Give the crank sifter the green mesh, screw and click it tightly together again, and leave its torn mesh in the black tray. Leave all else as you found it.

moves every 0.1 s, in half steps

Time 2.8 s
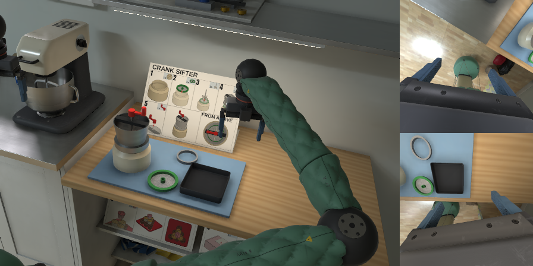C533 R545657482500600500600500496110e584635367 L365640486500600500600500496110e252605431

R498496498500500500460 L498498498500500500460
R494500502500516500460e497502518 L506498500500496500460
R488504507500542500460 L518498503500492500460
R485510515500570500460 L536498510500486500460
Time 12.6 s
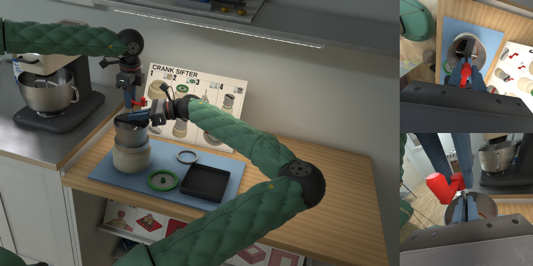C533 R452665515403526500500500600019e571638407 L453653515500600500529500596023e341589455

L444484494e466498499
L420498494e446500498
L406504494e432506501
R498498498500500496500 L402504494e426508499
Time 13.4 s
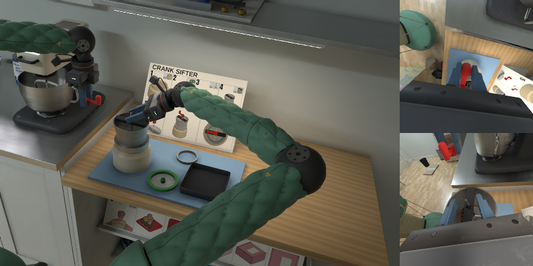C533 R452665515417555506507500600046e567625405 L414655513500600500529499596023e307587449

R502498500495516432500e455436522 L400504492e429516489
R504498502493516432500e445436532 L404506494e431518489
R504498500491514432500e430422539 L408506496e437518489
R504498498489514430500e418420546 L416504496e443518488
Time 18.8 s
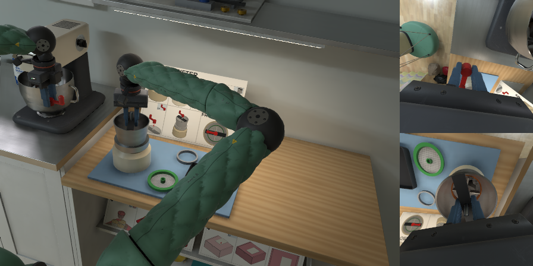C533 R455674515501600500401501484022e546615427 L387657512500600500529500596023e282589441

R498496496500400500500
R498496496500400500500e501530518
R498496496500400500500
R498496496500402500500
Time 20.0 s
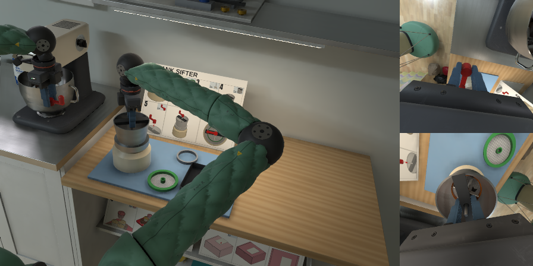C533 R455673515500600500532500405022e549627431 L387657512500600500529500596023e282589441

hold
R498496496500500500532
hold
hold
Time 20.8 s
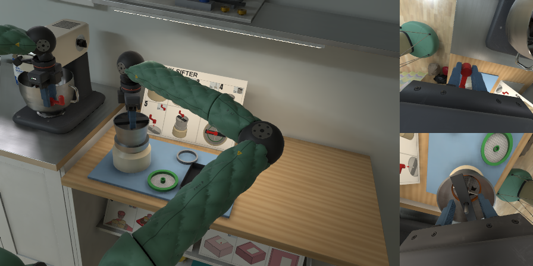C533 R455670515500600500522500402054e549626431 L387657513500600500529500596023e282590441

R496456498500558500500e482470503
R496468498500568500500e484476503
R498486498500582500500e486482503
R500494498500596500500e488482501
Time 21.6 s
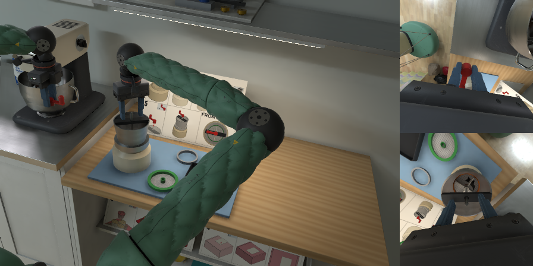C533 R455665515500600500409500458054e546614427 L387657512500600500529500596023e282590441

R496496496500604500500
R498496498500604500500e480474501
R500496498500604500500
R498496498500604500500
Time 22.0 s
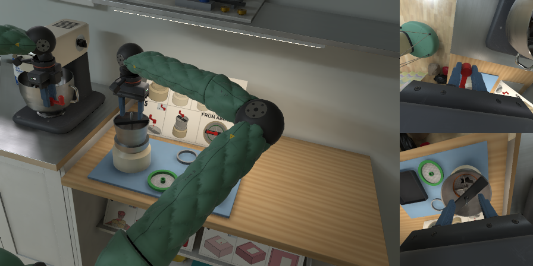C533 R455665515500600500406500534054e544608424 L387657512500600500529500596023e282590441

R498498498500598500500e478472501
R498500498500596500500
R498512496500584498500
R498526496500568498500
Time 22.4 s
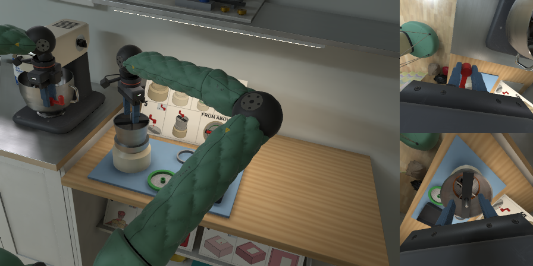C533 R455668515500600500447500585054e541602422 L387657512500600500529500596023e282589441

R498534498500552500500
R498530498500536500500 L498498498
R498518498500520500500
hold
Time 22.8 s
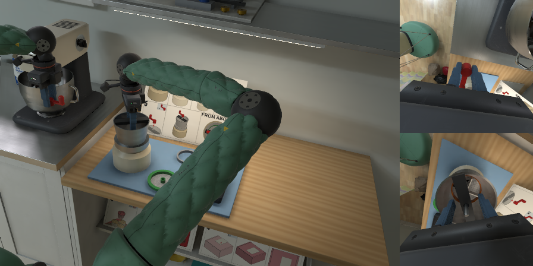C533 R455673515500600500468500595054e540601422 L387657513500600500529500596023e282590441

hold
hold
R498496498500500500460
R498496498500500500460e488500511
R498498498500500500460
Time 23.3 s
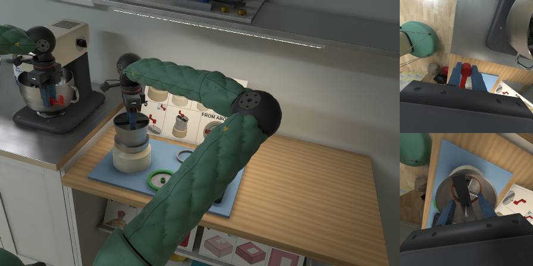C533 R455673515500600500468500595042e540601422 L387657512500600500529500596023e282590441

R498496498500500500460
hold
hold
R498496498500494500500
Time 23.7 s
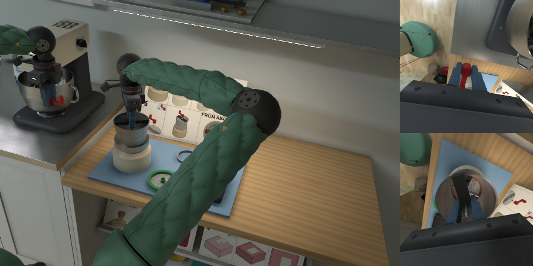C533 R454673515500600500468500595022e540601422 L387657512500600500529500596023e282590441

R498496498500474500500
R498496498500448500500
R498494498502422500500
R498494498502404500500e507534522
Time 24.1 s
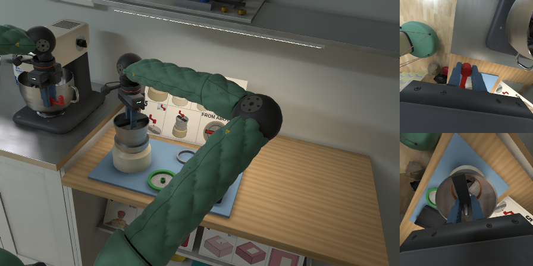C533 R455673515500600500436500577022e542605424 L387657512500600500529500596023e282590441

R498494498500396500500
R498494498500396500500
R498494498500392500500e505536522
R498494498500396500500
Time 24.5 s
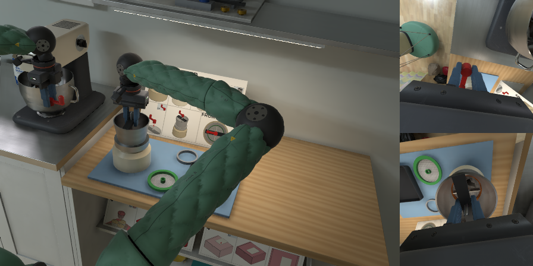C533 R455673515501600500400501507022e545612426 L387657512500600500529500596023e282590441

R498494498500394500500
R496494498500392500500e501532520
R496494498500394500500
R496494498500394500500
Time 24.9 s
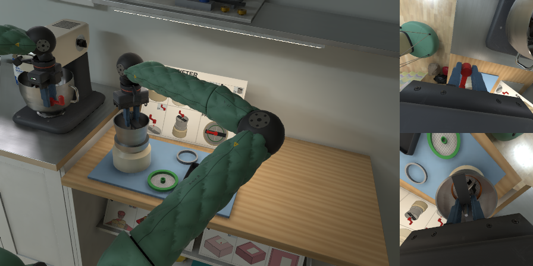C533 R455673515501600500425501434022e547618428 L387657512500600500529500596023e282590441

R496494498500392500500e499532520
R496494498500396500500
R496494498500400500500e497526518
R496494498500408500500
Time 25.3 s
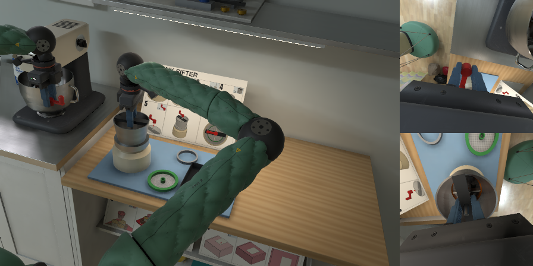C533 R455673515500600500494500400022e548623430 L387657512500600500529500596023e282590441

R498494496500428500500
R498496498500456502500
R498492498500478502500
R496486496
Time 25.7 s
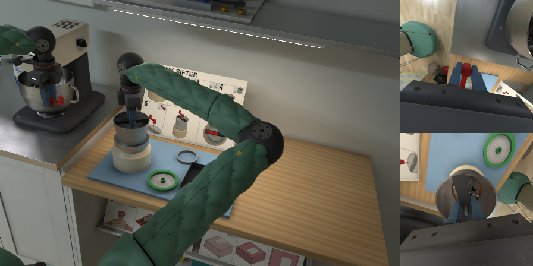C533 R455672515500600500532500405022e549626431 L387657512500600500529500596023e282590441

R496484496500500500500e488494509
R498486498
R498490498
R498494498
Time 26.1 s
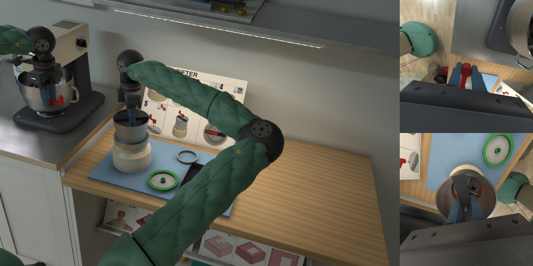C533 R454670515500600500532500405022e549625430 L387657512500600500529500596023e282590441

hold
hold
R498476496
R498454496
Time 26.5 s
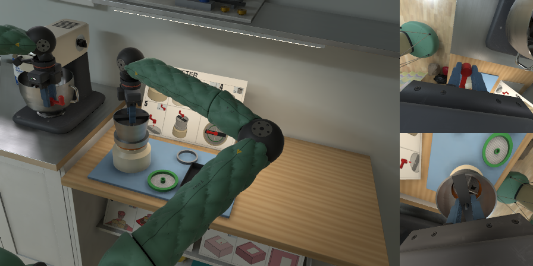C533 R455667515500600500532500405023e548624430 L387657513500600500529500596023e282590441

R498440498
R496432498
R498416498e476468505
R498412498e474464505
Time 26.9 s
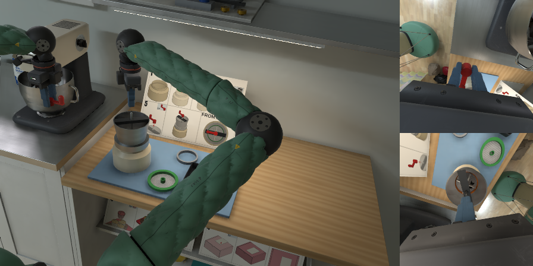C533 R455651515500600500532500405000e546619429 L387657512500600500529500596023e282590441

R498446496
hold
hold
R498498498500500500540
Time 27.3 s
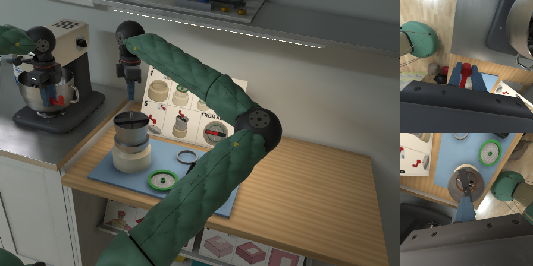C533 R455648515500600500532500405000e545616429 L387657513500600500529500596023e282590441

R498496496500500500540
R498496496500500500540
R498496498500500500529
R498496498
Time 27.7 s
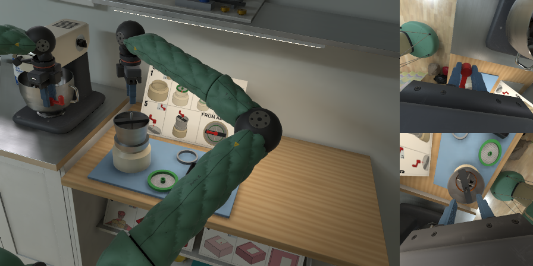C533 R455648515500600500532500405046e545616429 L387657512500600500529500596023e282589441

hold
R498500498
R496522498
R496546498500498500500
R498560498
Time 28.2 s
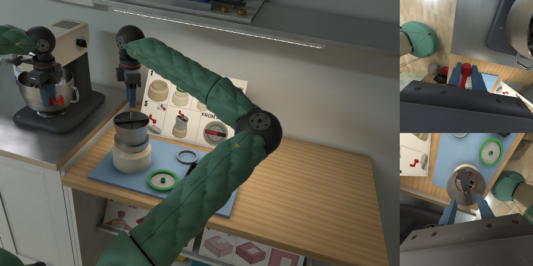C533 R454653515500600500532500405046e546619429 L387657512500600500529500596023e282589441

R498562498500498500500e503528514 L498498498
R498564498e503526512
R498564496
R498552496
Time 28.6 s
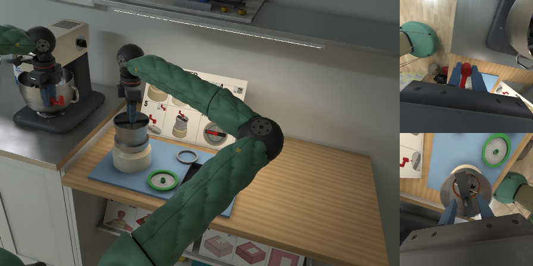C533 R455668515500600500533500406046e548624430 L387657512500600500529500596023e282590441

R498534498
R498518498
hold
hold
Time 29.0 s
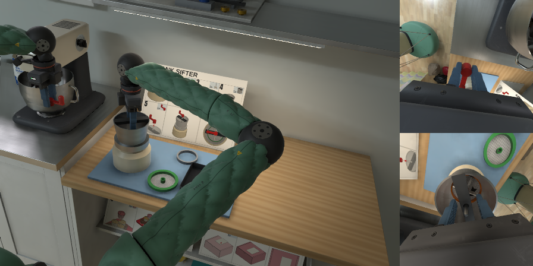C533 R455673515500600500533500406046e549626431 L387657512500600500529500596023e282590441

hold
R498496498500500500460
R498496498500500500460
R498496498500500498460
R498496498500500498473
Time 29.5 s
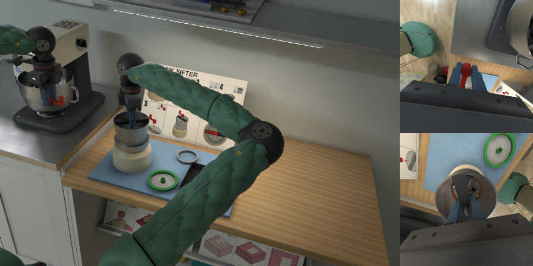C533 R455673515500600500533500406022e549626431 L387657512500600500529500596023e282590441

hold
hold
R498496496500492500500
R498496498500480500500
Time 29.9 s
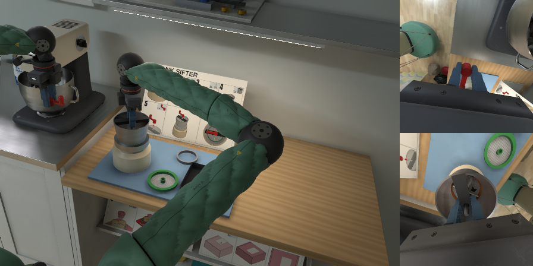C533 R455673515500600500537500407022e549626431 L387657512500600500529500596023e282590441

R498494498500476500500
R498494498502476500500
R498492496502480500500
R498486496500486500500
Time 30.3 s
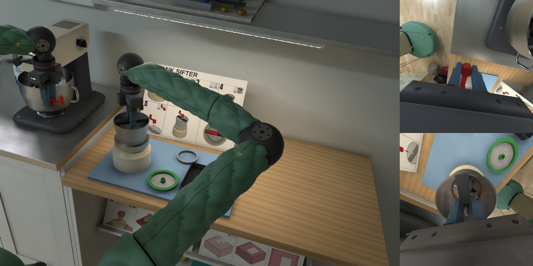C533 R455673515500600500547500412023e549628431 L387657513500600500529500596023e282590441

R498482498
R496480498
R496480496e488492509
hold
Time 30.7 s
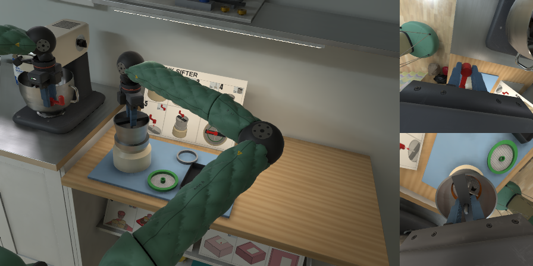C533 R455671515500600500549500413022e549627431 L387657512500600500529500596023e282589441

hold
hold
hold
hold
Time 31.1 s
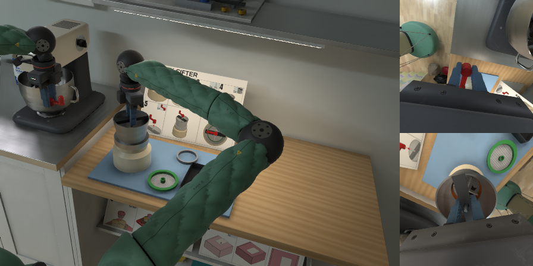C533 R455671515500600500549500413022e549626431 L387657513500600500529500596023e282590441

R498494498
R498490496
R498474496
R498454496
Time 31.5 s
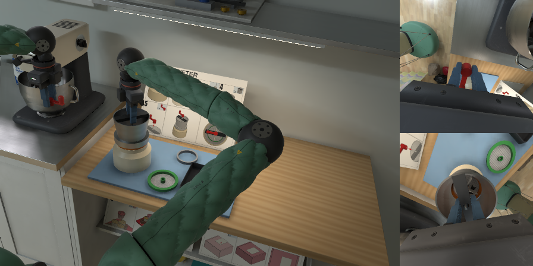C533 R455667515500600500549500413022e549625431 L387657512500600500529500596023e282589441

R498438498
R498428498
R498408498e476468505
R500396496e474460501
